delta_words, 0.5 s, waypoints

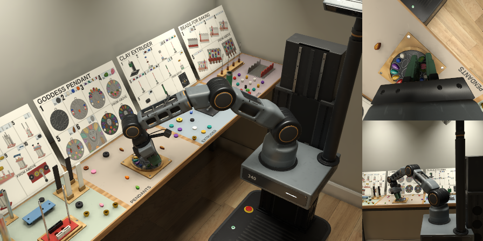R -103 1050 1294, 41 90 11, 26 0 -97, 17. Base. Camera 1879, 0 56 83, 100 0 0

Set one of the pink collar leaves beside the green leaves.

R right 1 down 9 near 1 tipaway 0 close 1 B500500500
